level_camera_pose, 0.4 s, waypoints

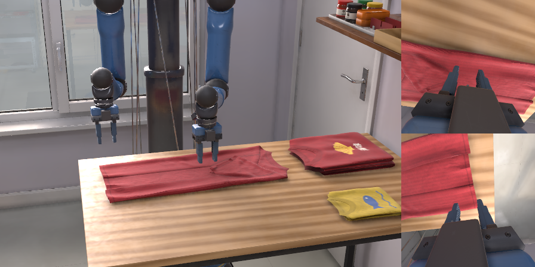R -332 800 1825, 5 98 -17, -96 0 -28, 42. L 31 830 1740, 2 100 -7, -96 0 -29, 43. Base. Camera 944, 0 39 92, 100 -1 0
R417700706505598483404500472042 L508708685502600493404500471043 B500500500

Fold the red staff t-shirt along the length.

R416698711506598482404500472046 L472704675501600496404500472046
